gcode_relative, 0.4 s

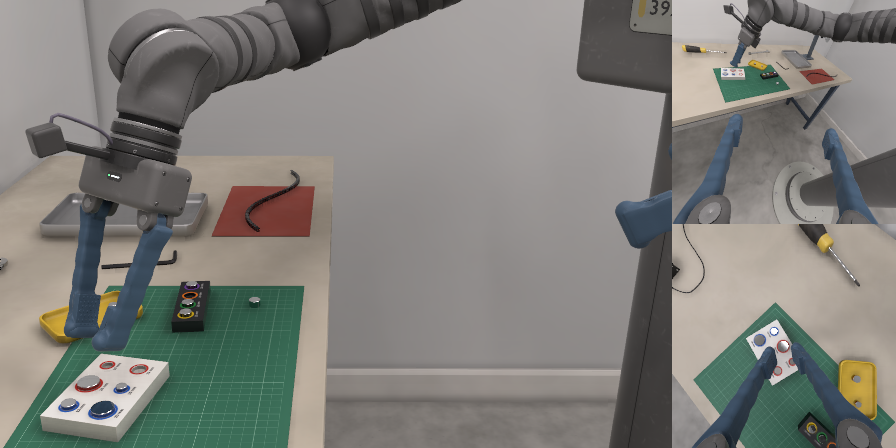R 710 -249 68, 42 9 -90, 22 -97 0, 24. L 397 109 223, 14 -85 -51, -97 -21 9, 124. Camera 947 347 409, -62 -69 -37, -75 67 0

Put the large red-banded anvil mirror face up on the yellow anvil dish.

T1 G91 G1 X0.5 Y0.5 Z-2.1
